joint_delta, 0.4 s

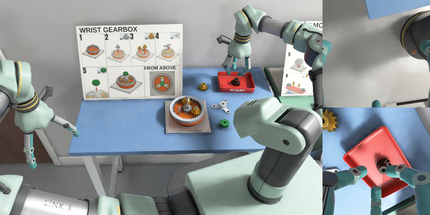R joints 111 34 -115 67 -101 103 -98, 603 -296 84, 0 0 -100, 5 -100 0, 34, tips 0 -25 146, 22 12 147, -22 12 147. L joints -15 124 18 101 -89 101 -101, 398 445 178, 0 0 -100, 0 -100 0, 142, tips 0 82 147, 71 -41 147, -71 -41 147. Torso joints 257. Camera -145 262 803, 65 -20 -73, -31 -95 -1

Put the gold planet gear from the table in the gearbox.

R486403533462502517774501t500500500i500500500m500500500
